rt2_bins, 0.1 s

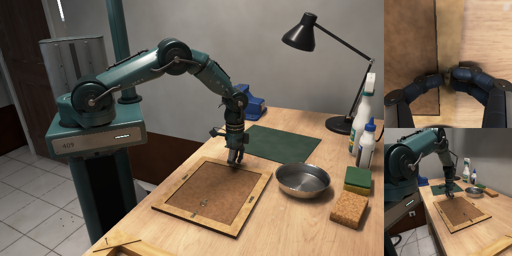R 193 460 18, 0 0 -100, -75 66 0, 11, tips 0 -14 109, 10 13 110, -10 11 109. Camera 967 145 534, -89 20 -41, 25 97 -7

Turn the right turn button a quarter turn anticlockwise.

0 128 128 132 128 128 128 204 128 128 128 128 128 128 128 128 128
